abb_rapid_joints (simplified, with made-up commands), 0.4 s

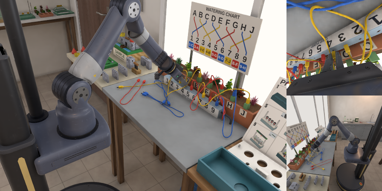R joints -11 52 84 -79 19 99, 677 52 897, 66 -19 -72, 27 96 0, 12. Torso joints 518. Base. Camera -159 -787 1532, 48 70 -53, 83 -55 1
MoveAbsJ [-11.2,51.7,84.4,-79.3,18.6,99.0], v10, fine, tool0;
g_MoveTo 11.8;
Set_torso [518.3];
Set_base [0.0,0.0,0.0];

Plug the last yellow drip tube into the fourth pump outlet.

MoveAbsJ [-11.1,53.2,84.2,-81.9,18.2,101.7], v30, fine, tool0;
g_MoveTo 0.0;
Set_base [0.0,-0.1,0.0];
